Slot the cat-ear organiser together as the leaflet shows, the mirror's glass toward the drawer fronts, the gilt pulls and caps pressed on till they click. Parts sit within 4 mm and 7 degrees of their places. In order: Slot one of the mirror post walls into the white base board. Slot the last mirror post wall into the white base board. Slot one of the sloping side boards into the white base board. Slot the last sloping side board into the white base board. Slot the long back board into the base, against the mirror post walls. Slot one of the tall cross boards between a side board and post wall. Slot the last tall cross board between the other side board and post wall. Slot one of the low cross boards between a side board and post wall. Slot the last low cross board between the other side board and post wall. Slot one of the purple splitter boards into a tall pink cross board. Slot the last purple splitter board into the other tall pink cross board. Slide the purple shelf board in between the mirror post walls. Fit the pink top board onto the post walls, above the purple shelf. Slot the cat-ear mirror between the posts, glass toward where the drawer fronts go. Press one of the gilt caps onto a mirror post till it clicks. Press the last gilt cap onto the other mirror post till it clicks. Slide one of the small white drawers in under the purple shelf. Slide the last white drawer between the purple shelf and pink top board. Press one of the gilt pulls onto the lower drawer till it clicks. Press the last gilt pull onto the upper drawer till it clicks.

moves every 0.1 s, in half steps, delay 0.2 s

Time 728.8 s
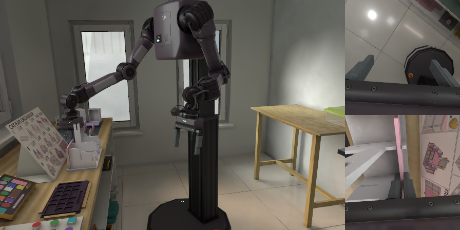C513 R368603559500600500402500483004e434515612 L510589484487599489436500577110e557522562

R502506502
R502502502
R502502502
hold
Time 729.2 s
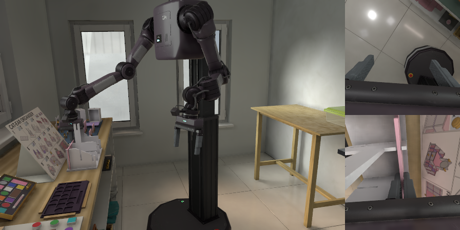C513 R368605559500600500402500483004e433515611 L510589484487599489436500577110e557522562

hold
hold
R502498502500500502522
hold
hold
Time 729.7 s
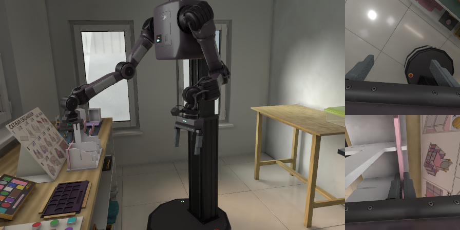C513 R368606559500600500402500483004e433515611 L510589484487599489436500577110e557522562

hold
hold
hold
R502488502
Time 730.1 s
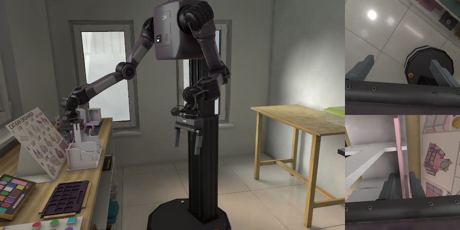C513 R368606559500600500402500483026e433515611 L510589484487599489436500577110e557522562

R502470502
R502448502
R504432502
R504432502
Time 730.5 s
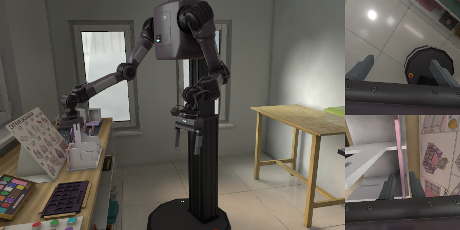C513 R368600559499600500402499483026e435517613 L510589484487599489436500577110e557522562

R502444502
R500464502
R502484502
hold
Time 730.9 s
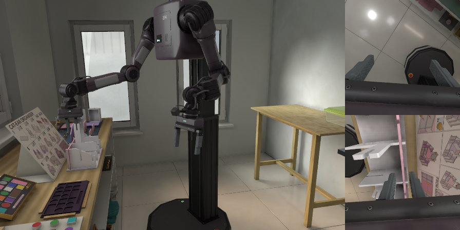C513 R368588559499600500402499483026e438519615 L510589484487599489436500577110e557522562

hold
hold
B503499500
B513496500
B524493499
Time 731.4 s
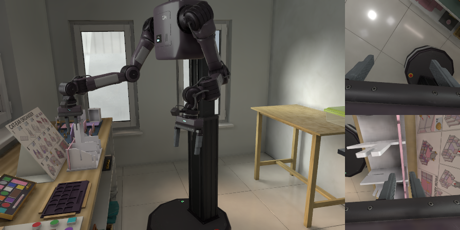C513 R369587560500600500402500483026e438519614 L510589484487599489436500577110e556522562

B531492499
B529492499
B519495499
hold
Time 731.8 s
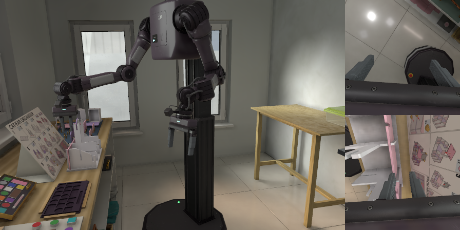C513 R358587557500600500401499483026e426519611 L499589481487599489436500577110e544522558

hold
hold
R504496498500500500500
hold
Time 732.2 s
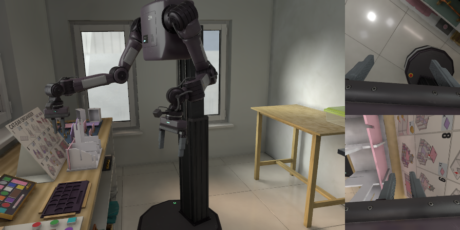C513 R355587557500600500401499483026e426520612 L497588481487599489436500577110e543522559

hold
R496502502
hold
hold
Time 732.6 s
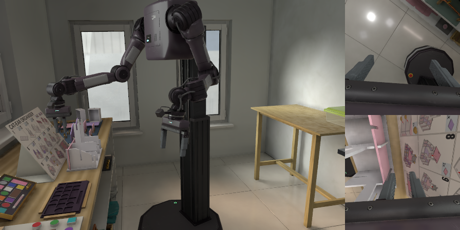C513 R354588556500600500401500483026e425519611 L496589480487599489436500577110e543522558

hold
R499500524
R494506548
R494510574
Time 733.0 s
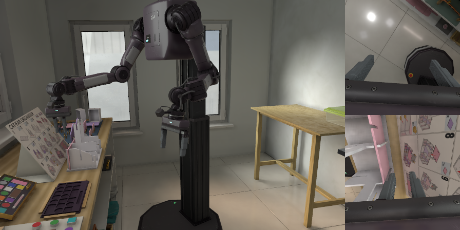C513 R355587557500600500401500483026e425520612 L497589481487599489436500577110e543522558

R493510592
R495512602
R493514606 L502498502
R493516606
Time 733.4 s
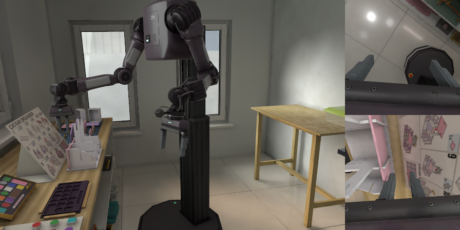C513 R353590574500600500401500483026e430524621 L496589480487599489436500577110e543522558

R491514604
R493514604
R493514606
R495514604
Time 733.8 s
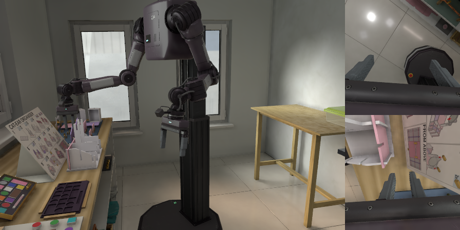C513 R351593597500600500401500483026e433526629 L496588481487599489436500577110e543522558

R493512604
R493514604
R493514604
R493512602
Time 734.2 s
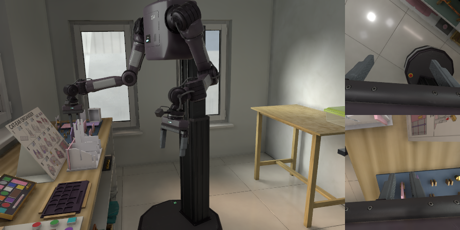C513 R349596620500600500401500483026e434526637 L496588481487599489436500577110e543522558

R493512596
R496508572
R500504550
R501502530
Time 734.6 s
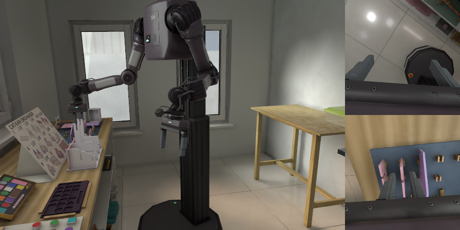C513 R348600641500600500401500483026e431524645 L496588481487599489436500577110e543522558

R501500516
R502498506
hold
R502498500
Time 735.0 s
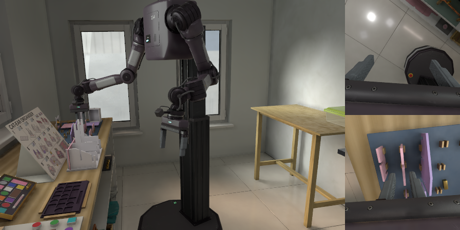C513 R347600647500600500401500483026e431523647 L496588481487599489436500577110e543522558

hold
hold
hold
R502498498
R502498496
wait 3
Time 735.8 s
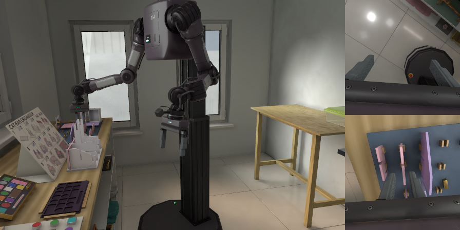C513 R347600647500600500401500483026e431523647 L496588481487599489436500577110e543522558

R500512500
R498526500
R500532502
R500530502
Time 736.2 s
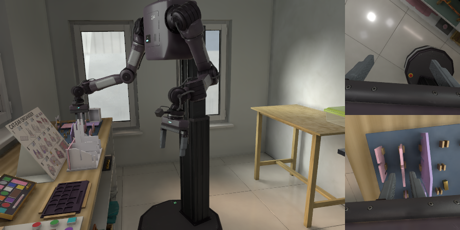C513 R347603647500600500401500483026e429523648 L496588481487599489436500577110e543522558

R502530500
R502526500
R502514500
hold
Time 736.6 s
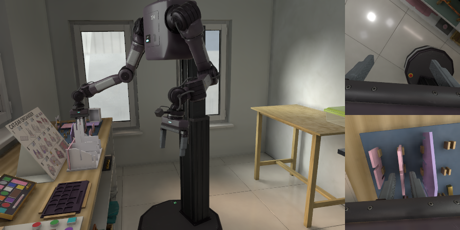C513 R346611647500600500401500483026e427521649 L496588481487599489436500577110e543522558

hold
R504498498500498502474
hold
R502498500500500500500
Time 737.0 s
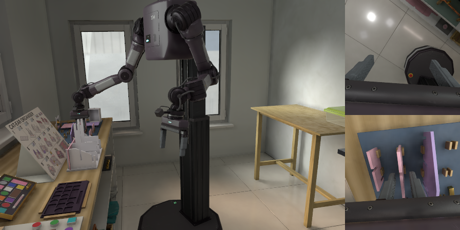C513 R346611647499600500402499482026e427521649 L496588481487599489436500577110e543522558

hold
hold
hold
R502494498
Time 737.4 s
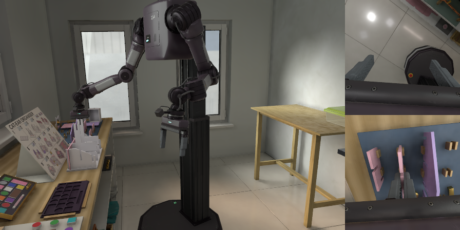C513 R346611647500600500402500482004e427521649 L496588481487599489436500577110e543522558

R502480498
R502464498e514508493
R502454500
R502452500
R504468500
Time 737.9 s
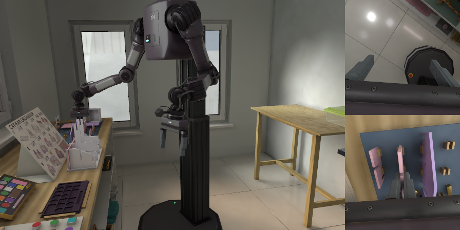C513 R346607647500600500402500482004e429522648 L496588481487599489436500577110e543522558

hold
hold
hold
R502476498500502500500
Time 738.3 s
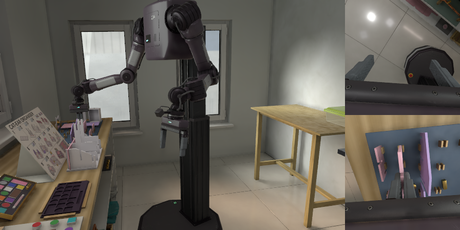C513 R347601647500600500402500482004e430523647 L496588481487599489436500577110e543522558

R504456496500508500500
R511460489500524500500
R517476483500540500500
R519486479500554500500
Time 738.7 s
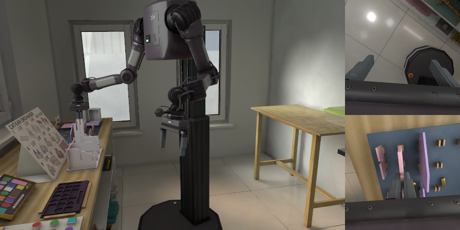C513 R347595647499600500401499488004e432525644 L496588481487599489436500577110e543522558

R519488477500560500500
R521490475500562500500
R521490475500562500500
R521488475500562500500
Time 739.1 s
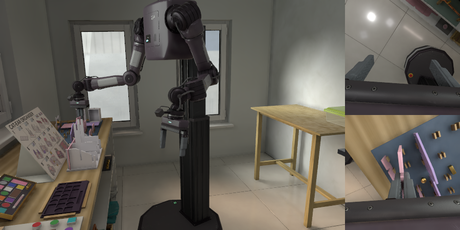C513 R351592642499600500404499529004e439528637 L496588481487599489436500577110e543522558

R521488475500562500500
R519488475500562500500
R519490475500562500500
R521490475500562500500
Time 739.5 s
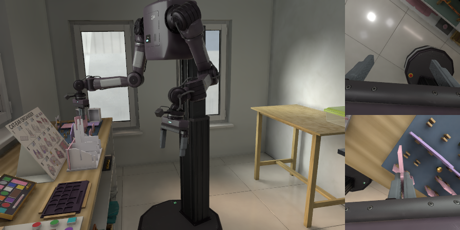C513 R354590637499600500424500565004e444529634 L496588481487599489436500577110e543522558

R521488475500562500500
R521488475500562500500
R519490475500562500500
R521490475500562498500
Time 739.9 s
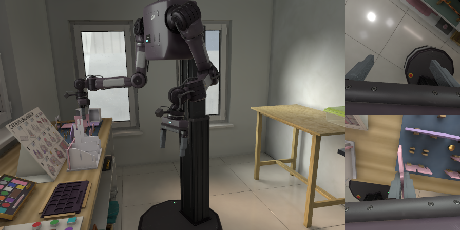C513 R358588631499600500463500593004e449530632 L496588481487599489436500577110e543522558

R519488477500562500500
R519490477500562500500
R521490475500562500500
R521488475500562500500
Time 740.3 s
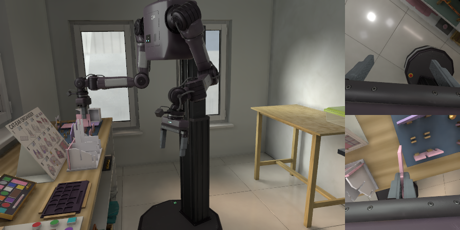C513 R362586626499600501510500599004e453531632 L496588481487599489436500577110e543522558

R521488477500562500500
R519488477500562500500
R519490477500562500500
R519490477498562500500
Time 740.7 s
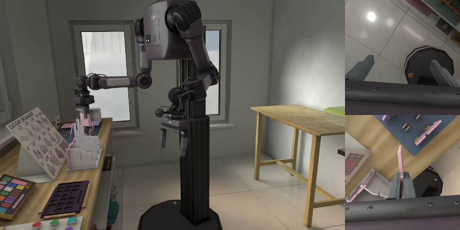C513 R367584619500600501560500580004e456531634 L496588481487599489436500577110e543522558

R519490477498562500500
R521488475500562500500
R521488475500564500500
R519490477500562500500
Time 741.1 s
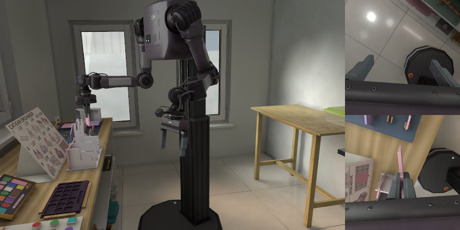C513 R371582615500600500587500548004e457531635 L496588481487599489436500577110e543522558

R519490479500560500500
R519490479500554500500
R515492483500544500500
R508496492500526500500
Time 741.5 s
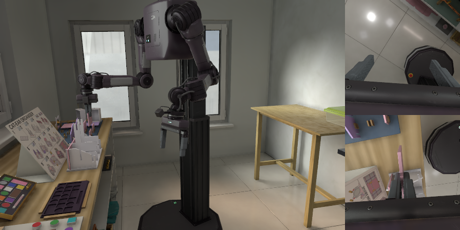C513 R375579609500600500600500498004e455531640 L496588481487599489436500577110e543522558

hold
R502498500
hold
B500501501
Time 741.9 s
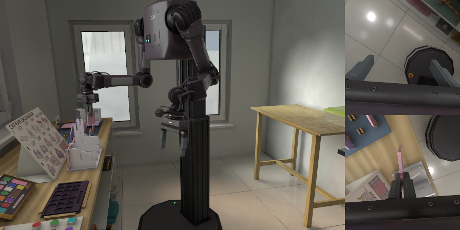C513 R377579607500600500598500481004e455531641 L496588481487599489436500577110e543522558

B498507509
B493519524
B488532541
B483542554
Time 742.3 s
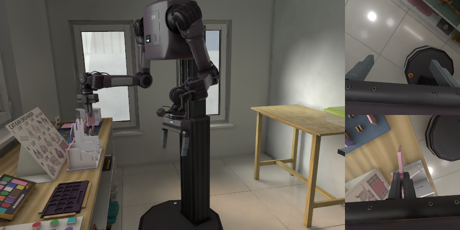C513 R378579601500600500599500485004e456531636 L501588479488599488434501575110e547522557

B480549562
B479552565
B480549563
B482543556
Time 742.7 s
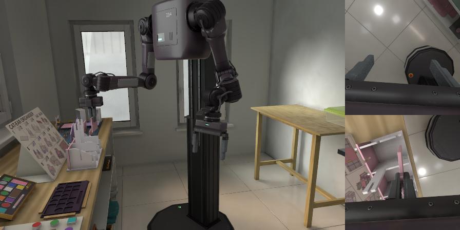C513 R395579569500600500600500501004e463530621 L536589467489599487423500564110e563522553

B486534545
B491523530
B496510514
hold
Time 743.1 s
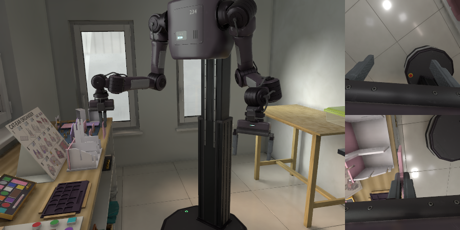C513 R416578540499600500599501517004e477531598 L572589463491599485413500550110e588522552

hold
hold
hold
hold
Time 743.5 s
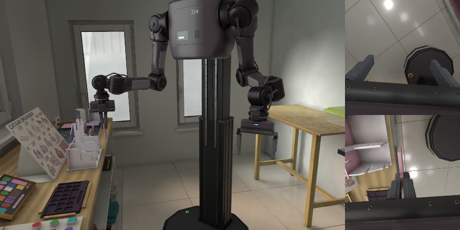C513 R415579539500600500598500517004e477531598 L571588463492599485413500550110e589522552

hold
hold
hold
hold
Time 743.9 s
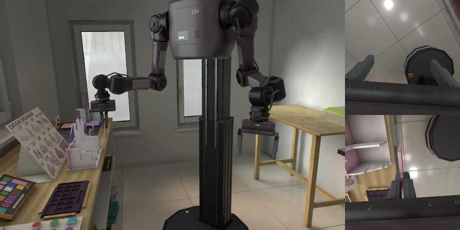C513 R416579539500600500598500518004e477531598 L573589463492599485413500550110e589522552

R482504497
R461510490
R437514484
R421518481
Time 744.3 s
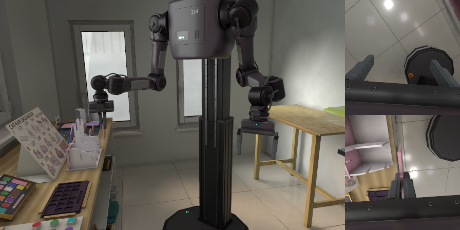C513 R412580538500600500598500517004e476531594 L572588463492599485413500550110e589522552

R415520480
R418518482
R438514488
R459508493
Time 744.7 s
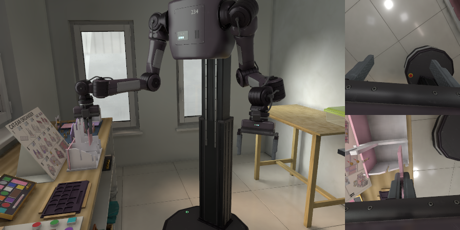C513 R394585534501600500598499517004e467528579 L572589463492599485413500550110e589522552

R476504496
R486500498
hold
hold
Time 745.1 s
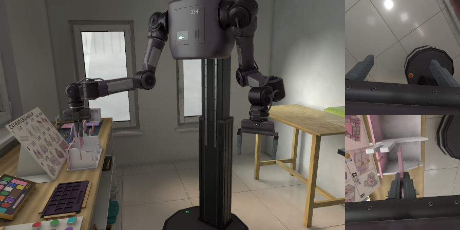C513 R387586532500600500598500517004e463526574 L572588463492599485413500550110e589522552

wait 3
R501500503
hold
R501498503
hold
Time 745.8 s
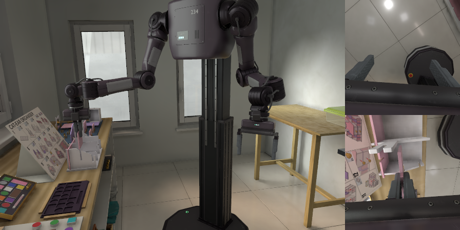C513 R387586532500600500598500517004e463526574 L572588463492599485413500550110e589522552

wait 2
R502502505
R500504509
R501506507
R503506503
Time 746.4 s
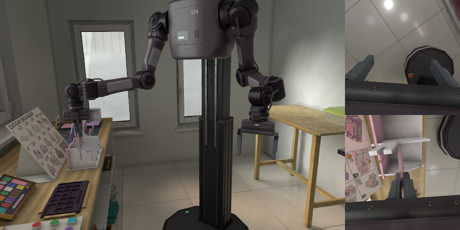C513 R387587533500600500598500517004e463526574 L572588463492599485413500550110e589522552

R502504501
R502504501
R502504501
R502504501
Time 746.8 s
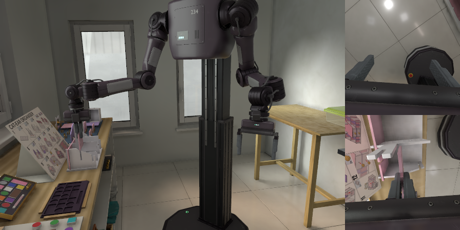C513 R387588533500600500598500517004e464526574 L572588463492599485413500550110e589522552

R502506501
R501508503
R501508503
R500508500
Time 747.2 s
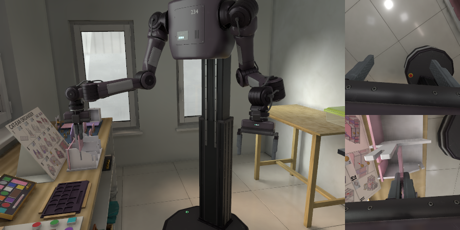C513 R387590533500600500598500518004e464526573 L572588463492599485413500550110e589522552

R500508500
R501508503
R501508503
R502508501
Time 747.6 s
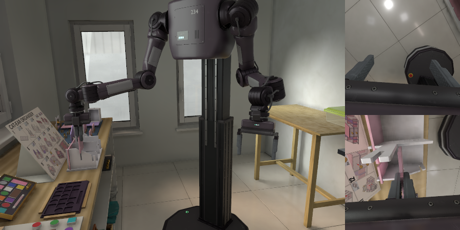C513 R387592533500600500598500517004e464525573 L572588463492599485413500550110e589522552

R502508501
R502508501
R502508501
R502508501
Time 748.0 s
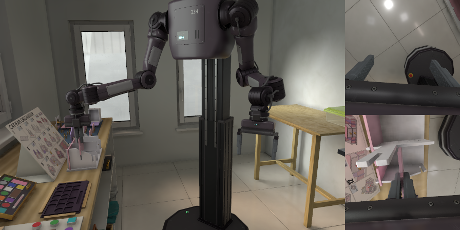C513 R387595534500600500598500517004e464525572 L572588463492599485413500550110e589522552

R502508501
R501508503
R501506503
R501504503
